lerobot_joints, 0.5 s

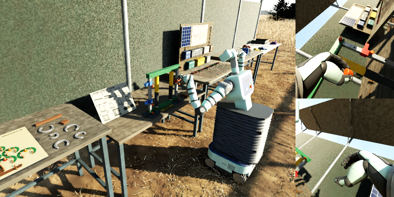R joints 38 61 64 124 137 -87 36, 376 -330 467, 56 69 -46, 39 27 88, 33, tips 13 16 104, 20 62 105, 5 62 105. L joints 27 56 43 124 104 -85 4, 516 377 301, 68 -8 -73, -58 56 -60, 13, tips 13 -26 104, 21 -51 105, 5 -51 105. Torso joints 101. Base. Camera -469 1794 883, 64 -65 -41, -71 -70 -2
{"right_j1.pos": 38.2, "right_j2.pos": 61.2, "right_j3.pos": 64.2, "right_j4.pos": 124.3, "right_j5.pos": 137.3, "right_j6.pos": -87.1, "right_j7.pos": 36.2, "right_grip.pos": 41, "right_thumb_x.pos": 12.8, "right_thumb_y.pos": 16.1, "right_thumb_z.pos": 104.2, "right_index_x.pos": 19.9, "right_index_y.pos": 61.7, "right_index_z.pos": 104.8, "right_middle_x.pos": 5.2, "right_middle_y.pos": 61.7, "right_middle_z.pos": 104.9, "left_j1.pos": 27.3, "left_j2.pos": 55.6, "left_j3.pos": 43.4, "left_j4.pos": 124.4, "left_j5.pos": 104.1, "left_j6.pos": -85.0, "left_j7.pos": 3.8, "left_grip.pos": 16, "left_thumb_x.pos": 12.5, "left_thumb_y.pos": -25.7, "left_thumb_z.pos": 104.3, "left_index_x.pos": 20.5, "left_index_y.pos": -51.3, "left_index_z.pos": 105.2, "left_middle_x.pos": 5.2, "left_middle_y.pos": -51.2, "left_middle_z.pos": 105.0, "t1.pos": 100.9, "forward.pos": 0.0, "left.pos": 0.0, "turn_left.pos": 0.0}

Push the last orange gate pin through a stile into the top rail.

{"right_j1.pos": 38.2, "right_j2.pos": 61.1, "right_j3.pos": 64.2, "right_j4.pos": 124.3, "right_j5.pos": 137.3, "right_j6.pos": -87.1, "right_j7.pos": 36.2, "right_grip.pos": 41, "right_thumb_x.pos": 13.0, "right_thumb_y.pos": 16.1, "right_thumb_z.pos": 104.2, "right_index_x.pos": 19.9, "right_index_y.pos": 61.3, "right_index_z.pos": 104.7, "right_middle_x.pos": 5.1, "right_middle_y.pos": 61.2, "right_middle_z.pos": 104.9, "left_j1.pos": 31.1, "left_j2.pos": 49.9, "left_j3.pos": 59.4, "left_j4.pos": 107.5, "left_j5.pos": 115.7, "left_j6.pos": -86.7, "left_j7.pos": -23.4, "left_grip.pos": 0, "left_thumb_x.pos": 13.5, "left_thumb_y.pos": -36.2, "left_thumb_z.pos": 101.3, "left_index_x.pos": 19.3, "left_index_y.pos": -46.2, "left_index_z.pos": 103.6, "left_middle_x.pos": 5.0, "left_middle_y.pos": -46.7, "left_middle_z.pos": 103.1, "t1.pos": 101.0, "forward.pos": 0.0, "left.pos": 0.2, "turn_left.pos": 0.0}
